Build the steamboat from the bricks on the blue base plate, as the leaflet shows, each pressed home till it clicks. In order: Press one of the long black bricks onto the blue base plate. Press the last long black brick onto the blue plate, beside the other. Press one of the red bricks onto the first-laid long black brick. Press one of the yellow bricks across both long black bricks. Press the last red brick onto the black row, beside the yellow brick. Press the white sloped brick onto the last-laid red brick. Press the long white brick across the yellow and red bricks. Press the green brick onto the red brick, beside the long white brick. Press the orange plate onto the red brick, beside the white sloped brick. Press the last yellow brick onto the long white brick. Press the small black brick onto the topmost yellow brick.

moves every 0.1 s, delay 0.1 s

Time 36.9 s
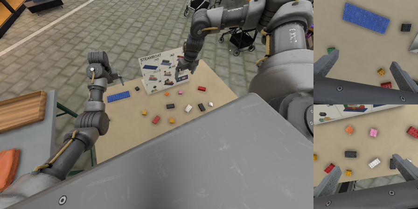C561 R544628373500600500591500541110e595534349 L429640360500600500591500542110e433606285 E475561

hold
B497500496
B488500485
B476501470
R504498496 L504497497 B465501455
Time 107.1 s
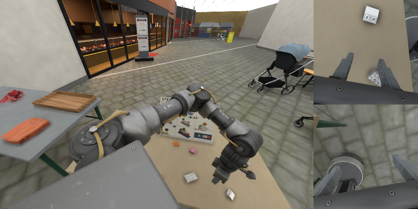C536 R645636204500600500555500416110e629543150 L580656299500600500429500429052e545562338 E556536

L532512471500504500500
L522513481500503500500
L511510491
hold
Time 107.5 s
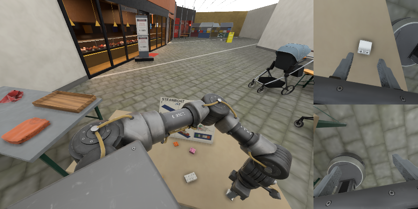C536 R645636204500600500555500416110e629543151 L591660289499600500426499433052e552566327 E556536

L500501500500500499500
L499499501
hold
hold
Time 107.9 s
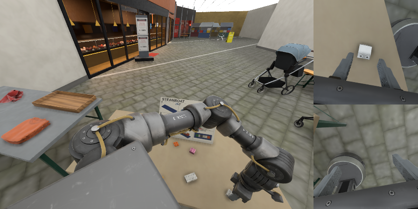C536 R645636204500600500555500416110e629543150 L591661289500600500425500433052e552566326 E556536

L501506501
L502513501500499500500
L502521501500498500500
L501523501
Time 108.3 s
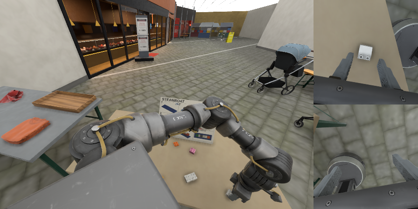C536 R645636204500600500555500416110e629543150 L592664289500600500426500433052e552569325 E556536

L500521500
L500516500
L500509500
hold
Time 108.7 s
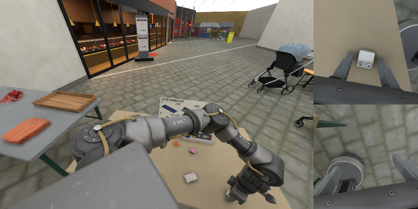C536 R645636204500600500555500416110e629543150 L592671289500600500427500432052e552574324 E556536

hold
L500499500500500500470
hold
hold
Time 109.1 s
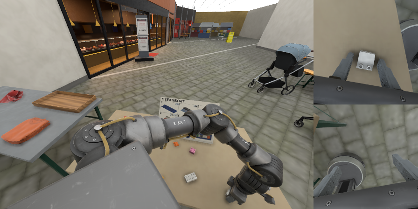C536 R645636204500600500555500416110e629543150 L592672289500600500427500432044e552574324 E556536

hold
hold
hold
L499499500
L499490501500499500500e500490503
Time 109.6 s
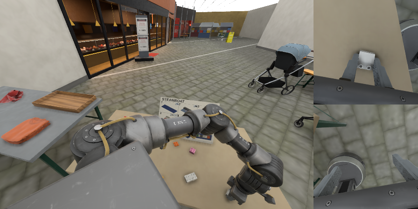C536 R645636204500600500555500416110e629543150 L592672289500600500427500432031e552574324 E556536

L496480504e498483509
L485472514500498500500e491479524
L471473525500496500500e481481539
L461478535500495500500e472484548
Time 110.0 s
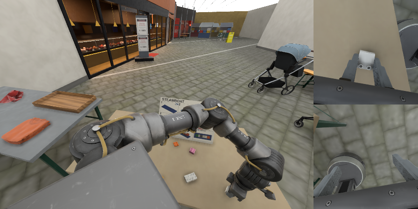C536 R645636204500600500555500416110e629543151 L587663294500600501429501430031e548567333 E556536

L456485539499495500500e468488548
L454491541499495501500
L454495541500495501500
L455496540500495501500
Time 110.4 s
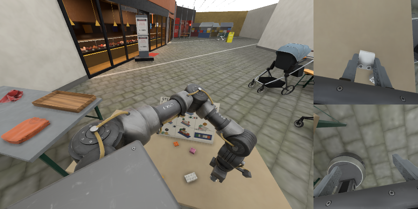C536 R645635204500600500555500416110e629543150 L570658309500600500434500425031e535563351 E556536

L455497540500495500500
L454497540500495500500e453494536
L455497540500495500500
L455497540500495501500
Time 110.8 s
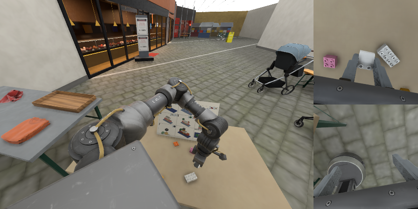C536 R645636204500600500555500416110e629543150 L553657324501600500439500421031e517561365 E556536

L455497540500495501500
L455497540500496501500
L454497541500496500500e439493521
L454497541500495500500
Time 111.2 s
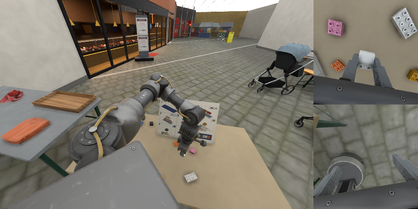C536 R645636204500600500555500416110e629543150 L535656340500600500444500417031e494560375 E556536

L455497540500495500500
L455497540500495500500
L455497540501495500500
L455497540501495500500
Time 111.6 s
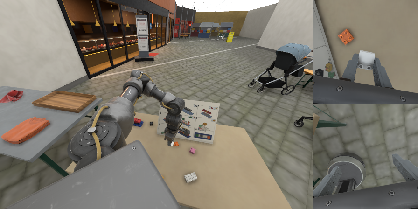C536 R645636204500600500555500416110e629543150 L518655356501600500449500414031e469558379 E556536

L455497540500495501500e443496497
L455497541500495501500e446496493
L455497541500495500500e447498490
L454497540501495500500
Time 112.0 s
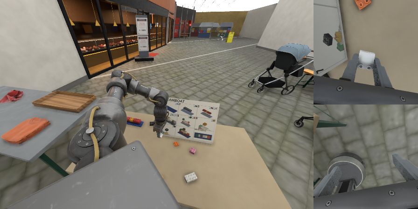C536 R645636204500600500555500416110e629543150 L501654371500600499455500411031e447558377 E556536

L455497540501495500500
L455497540500495500500
L455497540500495500500
L455497540500495500500
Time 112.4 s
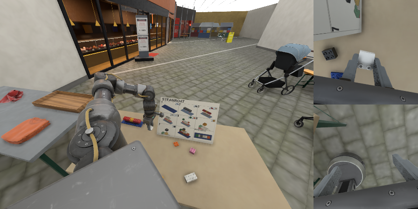C536 R645636204500600500555500416110e629543150 L483653387501600499461500408031e430559372 E556536

L455497541501495501500
L454498540501495501500
L456499540501495501500
L456501540500495500500
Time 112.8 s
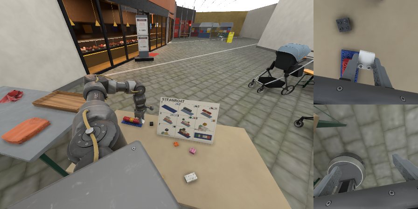C536 R645636204500600500555500416110e629543150 L466652403500600500467500406031e423559368 E556536

L458504538500496500500
L468509529501497500500
L480513518501498501500
L492510508
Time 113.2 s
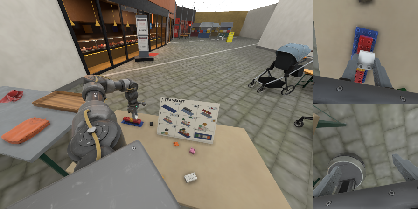C536 R645636204500600500555500416110e629543150 L453655414500600500472500404031e423560368 E556536

hold
hold
L500500500
hold
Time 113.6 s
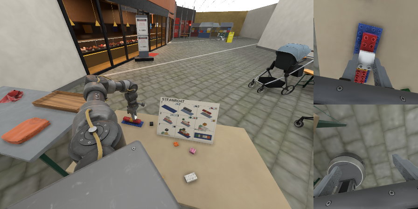C536 R645636204500600500555500416110e629543150 L452656415500600500472500404031e424560368 E556536

hold
L501503500
L501506500500500501500
L501508500
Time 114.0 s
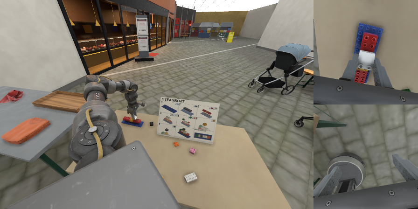C536 R645636204500600500555500416110e629543150 L452657415499600500472500404031e424560369 E556536

L501508500
L500507500
L499505500
L500503500
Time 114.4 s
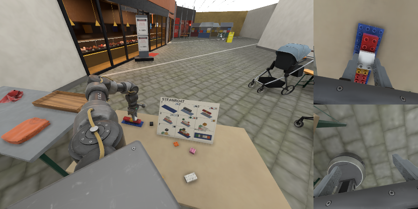C536 R645636204500600500555500416110e629543150 L453660415499600500472500404031e426561370 E556536

hold
hold
hold
L500506500
L500509500
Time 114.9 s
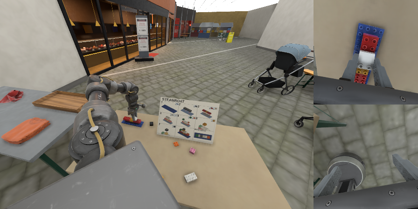C536 R645636204500600500555500416110e629543151 L453660416499600500472500404031e426561370 E556536

L500511500
L500511500
hold
hold
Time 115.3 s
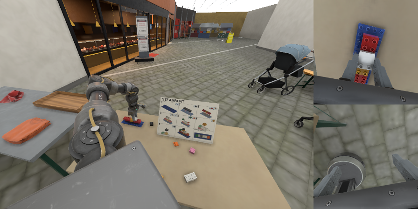C536 R645636204500600500555500416110e629543152 L453661416499600501472501404031e426561371 E556536

L499511500
hold
hold
L499505500
L500501500499500500510
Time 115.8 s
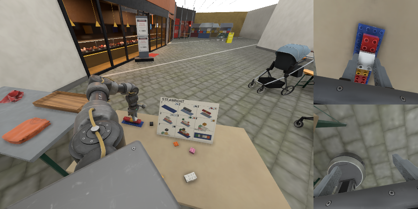C536 R645636204500600500555500416110e629543151 L452661416499600501472500404031e426561371 E556536

L500500500
hold
hold
L500497499500500500511
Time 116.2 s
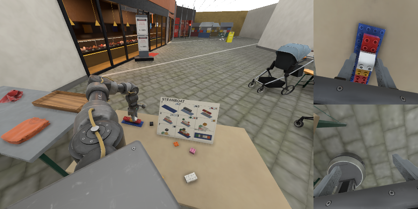C536 R645636204500600500555500416110e629543150 L453661415499600500472500404041e426561369 E556536

L500489499
L502480498500502500500
L511474487500510500500
L523474474500520500500
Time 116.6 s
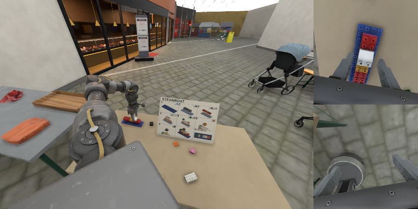C536 R645636204500600500555500416110e629543150 L454655413499600500468500405052e423560368 E556536

L534481462500528500500
L538490457500530500500
L540498455500531500500
L540501454499531499500
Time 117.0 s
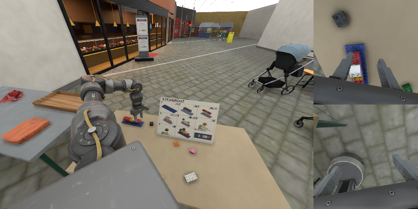C536 R645636204500600500555500416110e629543150 L468650398499600501435500424052e421559367 E556536

L541502454499531499500
L541503453499531500500
L541504453499531500500
L541503454499531500500e533499515
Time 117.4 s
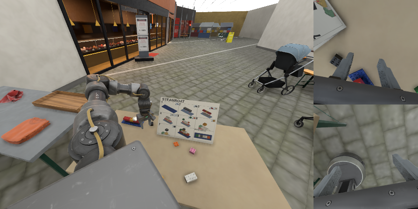C536 R645636204500600500555500416110e629543150 L483651380499600501409500457052e429560371 E556536

L540503455499531500500e539498516
L540503455500531499500e545498515
L540503454500531499500
L541502453499531500500
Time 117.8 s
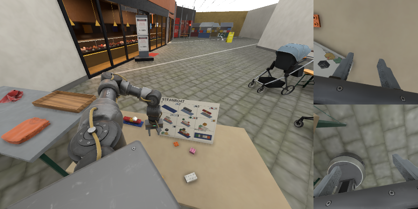C536 R645636204500600500555500416110e629543150 L499652362500600501400500498052e445559376 E556536

L540503454499531500500
L541503454499531500500
L540503454500531500500e571504501
L541503453500531500500e577496497
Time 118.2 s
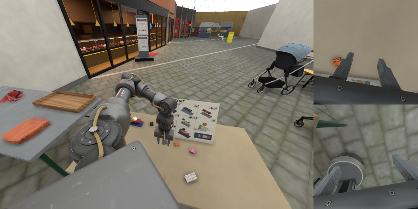C536 R645636204500600500555500416110e629543150 L514653345500600501408500539052e471561379 E556536

L541503454500531500500e579495489
L541503454499531500500e574499484
L540504454499531500500e571504477
L539505454499531500500
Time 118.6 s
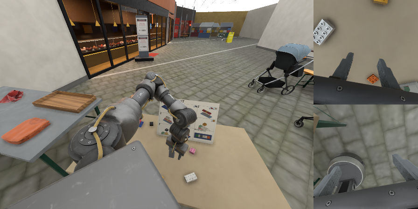C536 R645636204500600500555500416110e629543150 L530654327500600500432500573052e500560373 E556536

L539507456500530500500
L537510457500529500500
L529513467500524499500
L520515477499518499500
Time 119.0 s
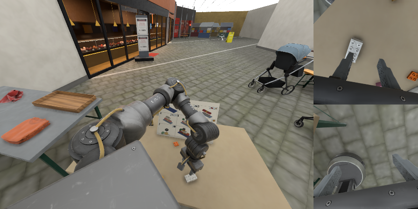C536 R645636204500600500555500416110e629543150 L544658311500600500464499593052e522564361 E556536

L510511490
L503505497500503500500
hold
hold
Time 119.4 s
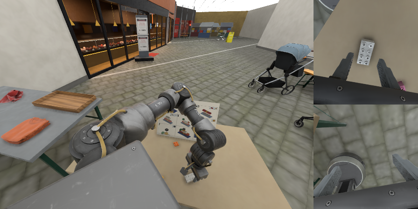C536 R645636204500600500555500416110e629543150 L547661308500600500472500596052e526567358 E556536

hold
L500506499
L500513499
L499521499
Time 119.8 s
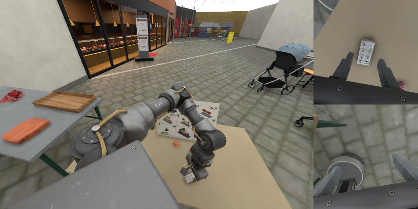C536 R645636204500600500555500416110e629543150 L546663308500600500472500596052e526569358 E556536

L500524500500499500500
L500522500
L500516500
L499508500
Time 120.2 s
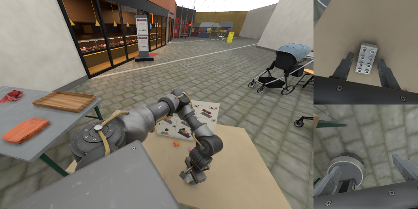C536 R645636204500600500555500416110e629543150 L546671308500600500471500596052e525575358 E556536

hold
L500500500
L500500500500500500470
hold
hold
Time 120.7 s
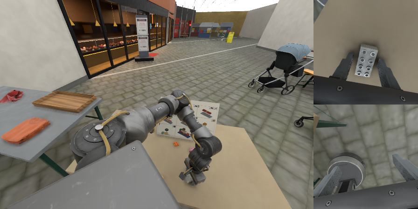C536 R645636204500600500555500416110e629543150 L546672308500600500471500596047e525576358 E556536

hold
hold
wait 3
L500489500
L500476500e502480503
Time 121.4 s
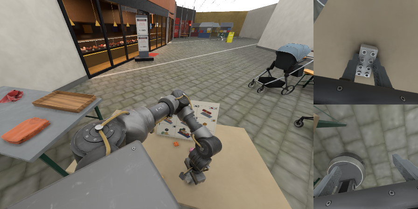C536 R645636204500600500555500416110e629543150 L546671308500600500471500596031e525575358 E556536

L500459500e504463504
L499451499500500500500e507448501
L499454499e506450499
L499465500e502463499
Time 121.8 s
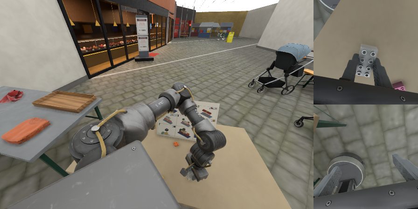C536 R645636204500600500555500416110e629543150 L546656308501600500471500596031e527559358 E556536

L500481500
hold
hold
L500500500
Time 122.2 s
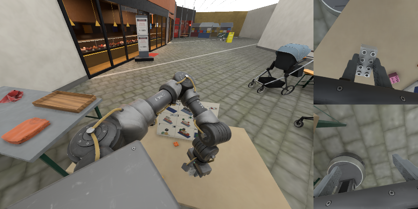C536 R645636204500600500555500416110e629543150 L546649308500600500471500596031e527554358 E556536

hold
B500500504
B500500516
B500500533
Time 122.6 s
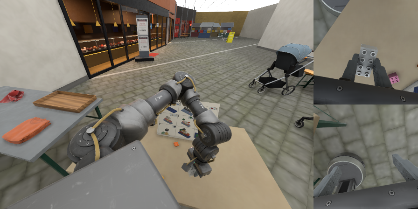C536 R645636204500600500555500416110e629543151 L546649308500600500471500596031e527554359 E556536

R499499503 L499500502 B500500549
L498501502 B500500561
R499499503 B500500568
L498500501 B500500569
